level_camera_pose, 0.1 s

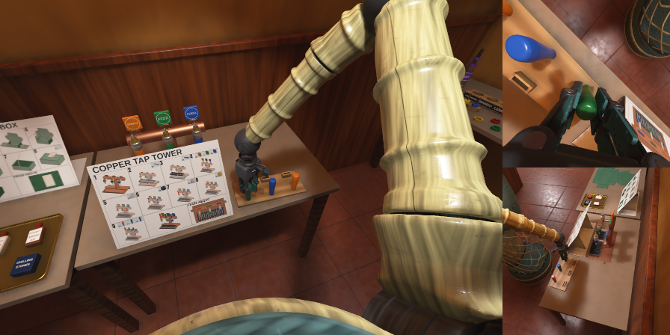R -11 678 587, 0 100 0, -70 0 -72, 24. Base. Camera 1475, 0 69 72, 100 0 0
R497669397500600500430500428024 B500500500

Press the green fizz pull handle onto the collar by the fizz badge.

R497668397500600500430500428000
